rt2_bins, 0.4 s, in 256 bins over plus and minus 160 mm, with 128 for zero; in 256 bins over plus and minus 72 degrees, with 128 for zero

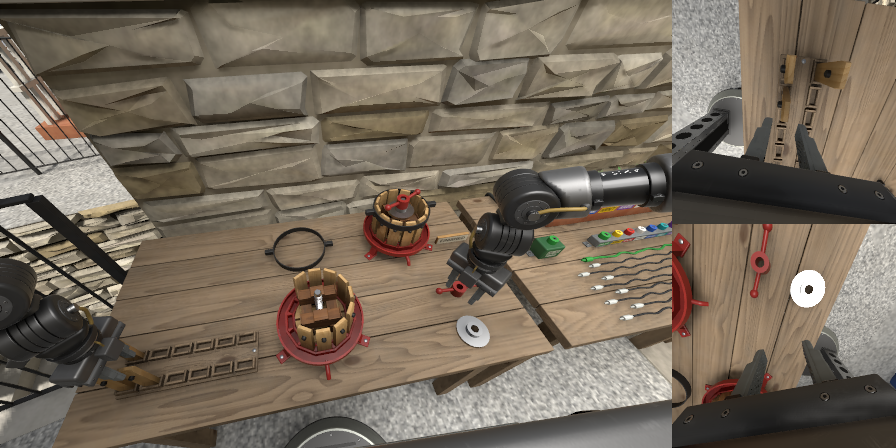R 400 -349 211, -1 1 -100, -83 -56 0, 50. L 337 427 171, 0 0 -100, 100 -6 0, 33. Base. Camera 129 -9 774, 68 -8 -73, -12 -99 0

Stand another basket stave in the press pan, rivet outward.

0 128 128 128 128 128 128 140 127 137 127 128 128 137 179 128 128 128
